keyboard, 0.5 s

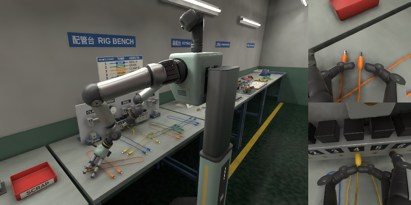R -237 588 1252, -47 76 45, 70 1 72, 0, tips 0 -13 128, 23 78 145, 0 2 128, -23 88 140. L -386 629 815, -63 73 -25, -24 12 96, 21, tips 0 20 128, 23 -103 129, 0 -18 131, -23 -103 129. Base. Camera 637, -1 29 96, 100 2 0

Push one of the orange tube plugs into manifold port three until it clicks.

R> d5 f2 s11 q1 L> f2
